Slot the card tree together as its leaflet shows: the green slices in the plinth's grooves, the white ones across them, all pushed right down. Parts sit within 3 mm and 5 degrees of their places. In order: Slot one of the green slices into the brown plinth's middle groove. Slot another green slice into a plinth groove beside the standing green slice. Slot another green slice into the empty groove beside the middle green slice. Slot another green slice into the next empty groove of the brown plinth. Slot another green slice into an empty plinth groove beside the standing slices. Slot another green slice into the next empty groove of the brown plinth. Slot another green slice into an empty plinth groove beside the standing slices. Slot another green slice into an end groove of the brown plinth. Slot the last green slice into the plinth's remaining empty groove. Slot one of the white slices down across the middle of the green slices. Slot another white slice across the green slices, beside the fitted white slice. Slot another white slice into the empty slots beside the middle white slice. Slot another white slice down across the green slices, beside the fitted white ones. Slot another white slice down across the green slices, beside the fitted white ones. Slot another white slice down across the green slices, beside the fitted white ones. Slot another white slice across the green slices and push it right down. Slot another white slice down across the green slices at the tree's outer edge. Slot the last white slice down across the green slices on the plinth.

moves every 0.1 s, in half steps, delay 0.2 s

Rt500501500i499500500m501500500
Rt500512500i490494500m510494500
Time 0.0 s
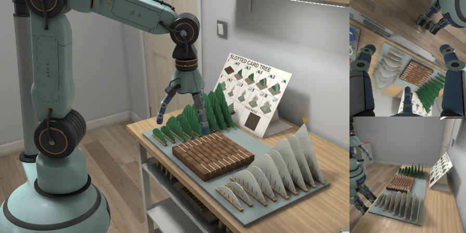C526 R507616479500600500450500587142t500418647i571541647m429541647e423530487

R500498500
Rt500511499i491495499m509495499
Rt500507499i491495499m509495499
Rt500506500i490495500m510495500
Rt500505500i490494500m510494500
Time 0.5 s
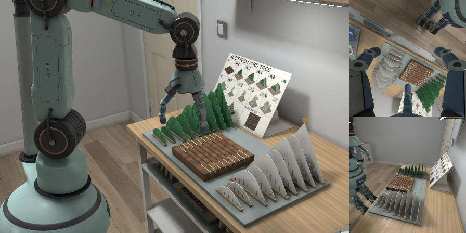C526 R507616479500600500450501587122t500431647i560535647m440535647e423530487

Rt500505500i489494500m511494500
Rt500507500i490494500m510494500
Rt500508500i490494500m510494500
Rt500509500i490494500m510494500
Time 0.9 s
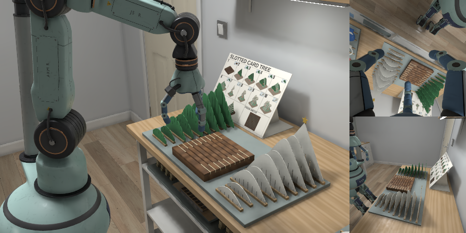C526 R507616479500600500450500587099t500438646i548528647m452528647e423530487

Rt500509500i490494500m510494500
Rt500509500i490494500m510494500
Rt500508500i490494500m510494500
Rt500512500i490494500m510494500
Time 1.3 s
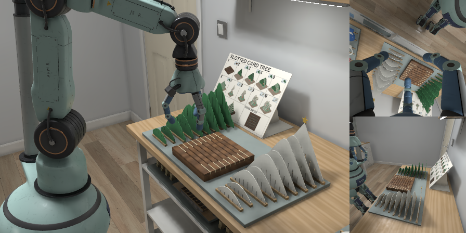C526 R507616479500600500450500587074t500449647i536521647m464521647e423530487

Rt500512500i489494500m511494500
Rt500512500i489494500m511494500
Rt500512500i489494500m511494500
Rt500512500i495497500m505497500
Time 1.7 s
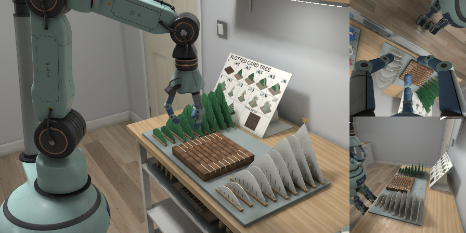C526 R507616479500600500450500587048t500462647i525514647m475514647e423530487

Rt500512500i495497500m505497500
Rt500509500i499499500m501499500
Rt500505498i490494496m510494496
Rt500505500i499499500m501499500
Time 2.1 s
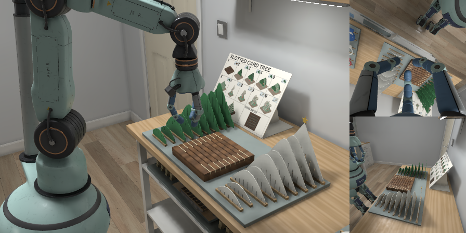C526 R507616479500600500450500587026t500476647i517510647m483510647e423530487

Rt500507497i491495495m509495495
Rt500514494i485491491m515491491
Rt500501499i499499499m501499499
Rt500496503i508504504m492504504
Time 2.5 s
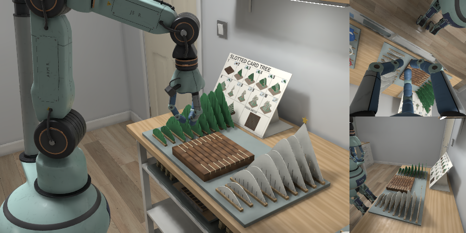C526 R507616479500600500450500587011t500484645i510506644m490506644e423530487

hold
hold
hold
hold
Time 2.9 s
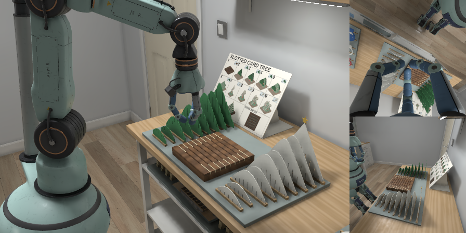C526 R507616479500600500450500587017t500483646i514507646m486507646e423530487

B502503500
B504508500
B506513500
B509518500
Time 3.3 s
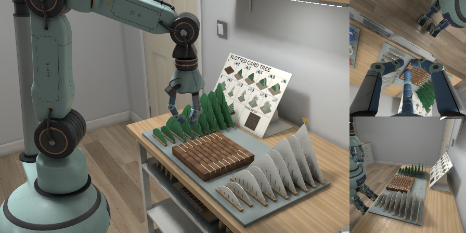C526 R507616481500600500450500587019t500482647i515508646m485508646e423530489

B512522501
B514526501
B515530501
B516533501
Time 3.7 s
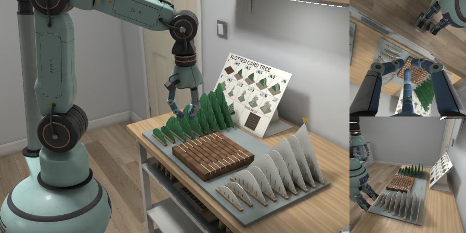C526 R506616492500600500450500587019t500482647i515508646m485508646e423530500

B517534501
B518535500
B519536500
B519537501
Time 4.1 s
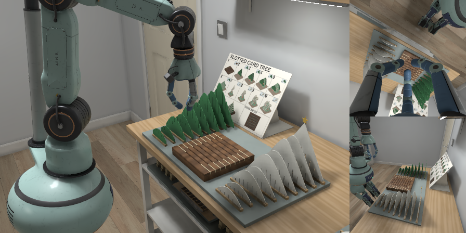C526 R505616508500600500450500587019t500482647i515508646m485508646e421530516

B519536501
B518534501
B516532501
B514529501
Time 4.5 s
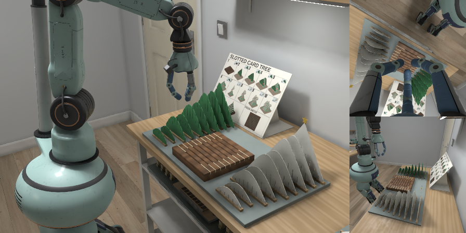C526 R504616527500600500450501586019t500482647i515508646m485508646e421530534

B513526500
B511521500
B509517500
B506512500
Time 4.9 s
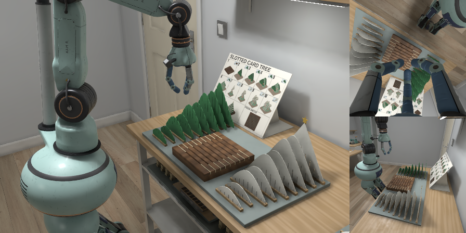C526 R503616540500600499450501586019t500482647i515508646m485508646e420530547

B503507500
hold
hold
hold
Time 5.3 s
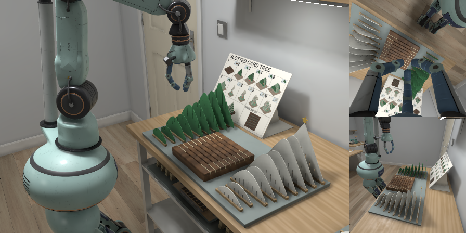C526 R503616544500600499450501586019t500482647i515508646m485508646e419530551

hold
hold
R504478511500506500500
R511458525500514500500
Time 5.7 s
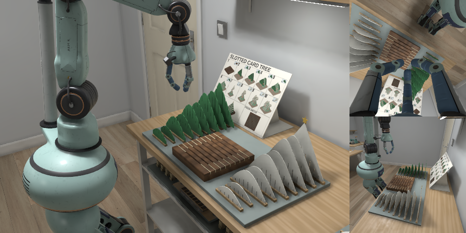C526 R503616543500600500450501586019t500482647i515508646m485508646e419530551

R523454550500524500500
R536460576500530500500
R542474587500534500500
R542488587500536500500
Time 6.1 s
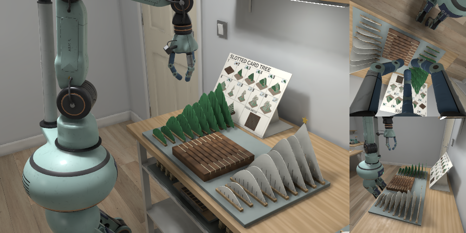C526 R508606554501600499464501593019t500482647i515508646m485508646e422530550

R537498582502536500500
R535508580502536500500
R532516575502536500500
R531520573502538498500
